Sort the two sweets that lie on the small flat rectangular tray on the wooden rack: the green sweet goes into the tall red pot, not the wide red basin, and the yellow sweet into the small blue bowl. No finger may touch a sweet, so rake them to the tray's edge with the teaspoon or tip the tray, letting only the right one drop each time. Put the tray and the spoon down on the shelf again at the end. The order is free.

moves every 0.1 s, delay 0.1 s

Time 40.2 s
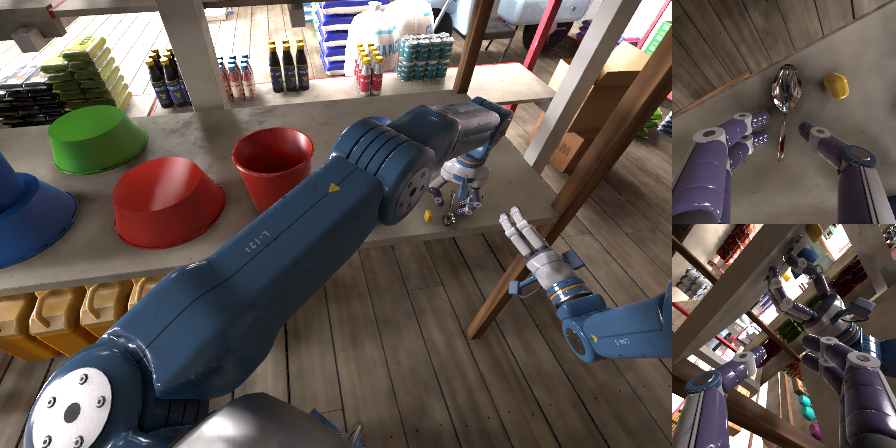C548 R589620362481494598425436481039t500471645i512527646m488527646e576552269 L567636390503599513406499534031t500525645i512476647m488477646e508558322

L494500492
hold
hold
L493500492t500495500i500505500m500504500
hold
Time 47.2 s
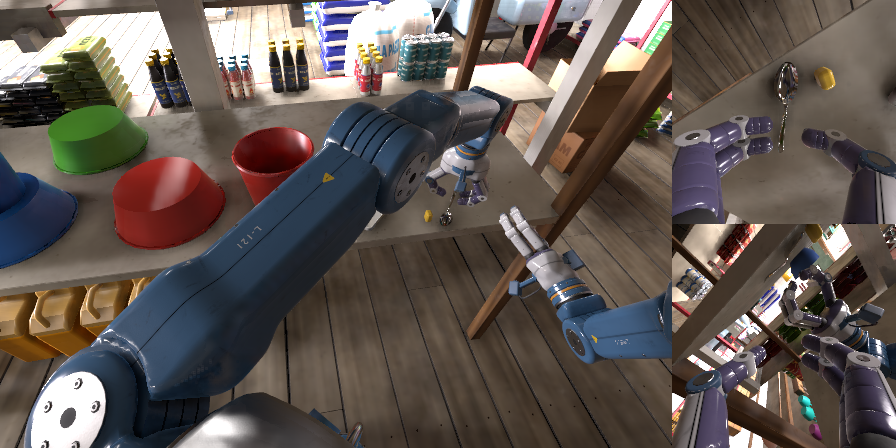C548 R589620361481494598425436481039t500471645i512527646m488527646e576552269 L566631389506599513408500540027t500525629i512482630m488482630e507552321

L494502493500501500500t500495500i500501500m500501500
Lt500498499i500502499m500502499
L494501492t500499501i500499501m500500501
Lt500499500
hold
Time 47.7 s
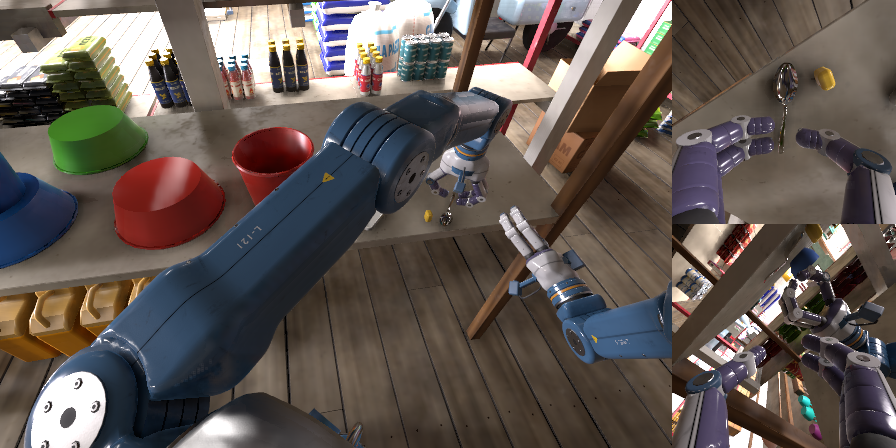C548 R589620362481494598425436481039t500471645i512527646m488527646e576552269 L566631389506599513409500541021t500520629i512483630m488483630e507552321

hold
L494501493
Lt500499500i500501500
L494502493498500500500
L494504492497500499500t500498501i500502500m500501500
L493509491496500496500t500499499i500502499m500502499
L493511491494500494500t500499500i500502500m500502500
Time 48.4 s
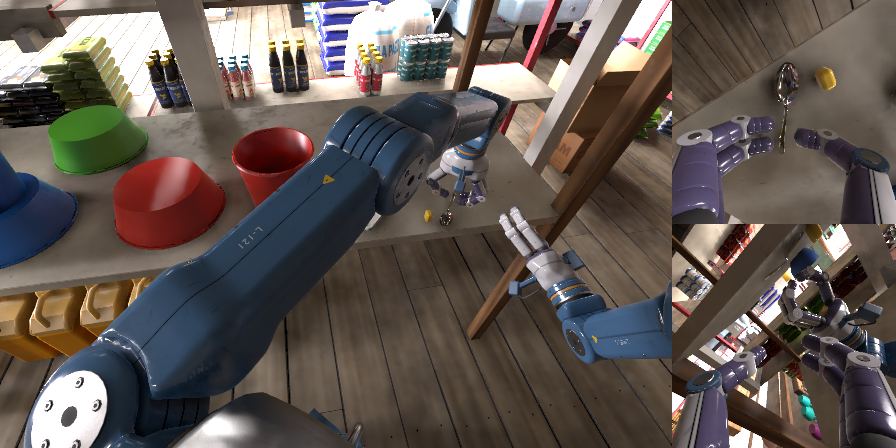C548 R589620362481494598425436481039t500471645i512527646m488527646e576552269 L566632389506599511409502541019t500519629i512483631m488482631e507554322

L494512491493501494500t500499499i500501499m500502499
L494513492493501495500t500497499i500502499m500502499
L494511492495500496500t500501500i500501500m500501500
L493508492497500497500t500499500i500502500m500502500
L494505492t500500501i500499501m500500501
